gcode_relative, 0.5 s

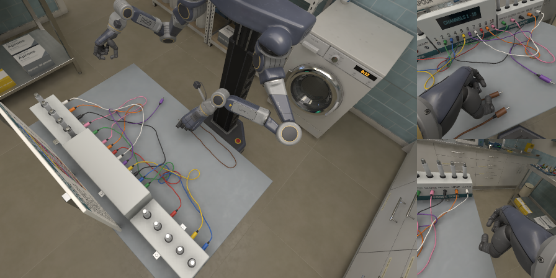R 441 -399 131, 24 35 -91, 82 -58 0, 10, tips 17 29 107, 17 65 108, 7 44 74, -10 41 66, -21 39 60. L 383 53 40, -5 -42 -91, -100 2 5, 12, tips 17 -28 107, 17 -67 108, 7 -43 74, -10 -40 66, -22 -39 59. Base. Camera 804 471 982, -41 -26 -88, -68 73 10

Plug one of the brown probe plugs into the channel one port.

T1 G91 G1 X0.0 Y0.0 Z0.0 A0.0 B0.0 C0.0 S10.3
T2 G91 G1 X-0.6 Y-10.6 Z-38.7 A0.3 B1.9 C0.0 S12.8
